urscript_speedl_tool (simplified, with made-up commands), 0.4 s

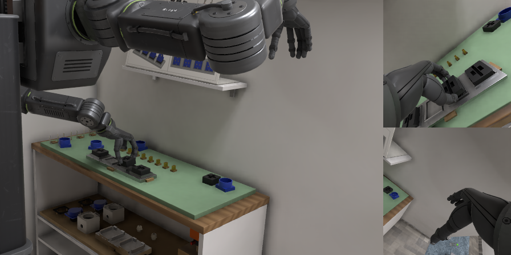R 214 95 1028, 0 100 0, 68 0 74, 81, tips 13 -10 103, 18 89 104, 3 90 105, -11 90 102, -24 88 86. L -182 491 1386, 15 99 1, -68 11 -72, 35, tips 13 -15 104, 20 -63 105, 6 -63 105, -8 -35 48, -18 -34 43. Base. Camera 550, 2 26 97, 100 -6 0

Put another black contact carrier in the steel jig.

right: speedl(in_tool([0.000, 0.000, 0.000, 0.00, 0.00, 0.00]), a=5)
right: rq_move(0)
right: set_thumb([0.000, 0.000, 0.000])
right: set_index([0.000, 0.000, 0.000])
right: set_middle([0.000, 0.000, 0.000])
right: set_ring([0.000, 0.000, 0.000])
right: set_little([0.000, 0.000, 0.000])
left: speedl(in_tool([-0.002, 0.001, 0.005, -0.11, -0.10, 0.00]), a=5)
left: rq_move(191)
left: set_thumb([0.000, 0.000, 0.000])
left: set_index([0.000, 0.000, 0.000])
left: set_middle([0.000, 0.000, 0.000])
left: set_ring([0.000, 0.000, 0.000])
left: set_little([0.000, 0.000, 0.000])
set_base([0.000, 0.000, 0.000])
